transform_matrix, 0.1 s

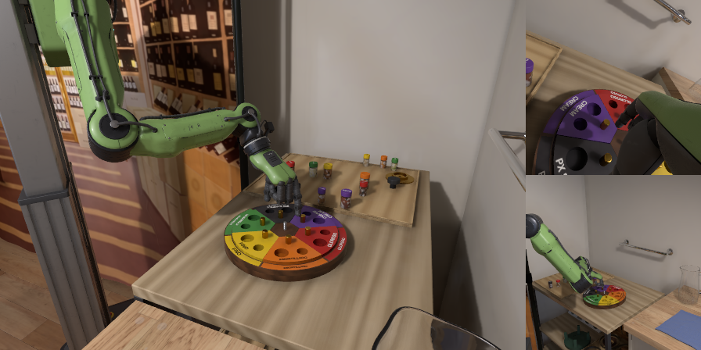R 411 -442 69, 5 3 -100, 28 -96 -1, 61, tips 15 -5 125, 15 98 125, 6 44 74, -10 40 66. Base. Camera 52 -1063 444, 41 83 -38, 89 -45 -2
matrix: 0.957 0.285 0.053 0.411 0.283 -0.958 0.031 -0.442 0.060 -0.014 -0.998 0.069; gripper: 0.061; thumb: 0.015 -0.005 0.125; index: 0.015 0.098 0.125; middle: 0.006 0.044 0.074; ring: -0.010 0.040 0.066
base: 0.000 0.000 0.000

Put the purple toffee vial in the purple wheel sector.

matrix: 0.915 0.402 0.039 0.444 0.401 -0.915 0.038 -0.433 0.051 -0.019 -0.999 0.071; gripper: 0.046; thumb: 0.015 0.006 0.125; index: 0.015 0.088 0.126; middle: 0.006 0.043 0.075; ring: -0.010 0.041 0.066
